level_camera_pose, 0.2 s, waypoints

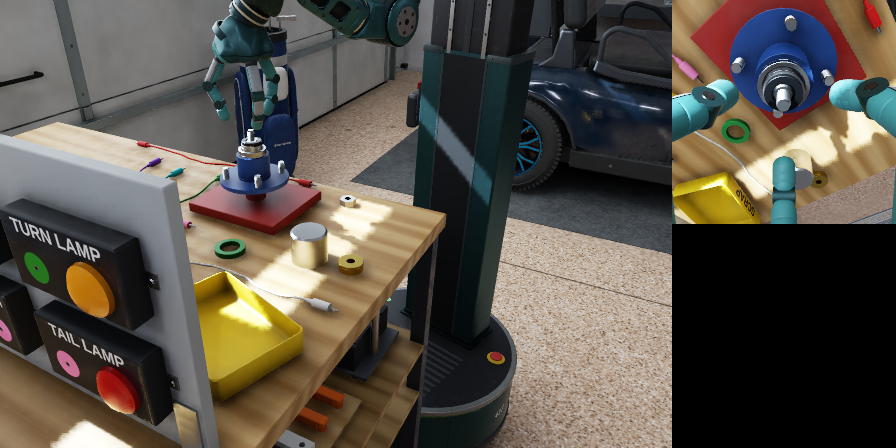R -151 287 909, 0 100 1, 99 0 -11, 69, tips 0 -43 153, 37 22 152, -37 21 152. Base. Camera 1308, 0 49 87, 100 0 0
R462572477500600501599500489069t500500500i500500500m500500500 B500500500

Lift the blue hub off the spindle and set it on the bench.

R462578478500600501599500489070m499500500
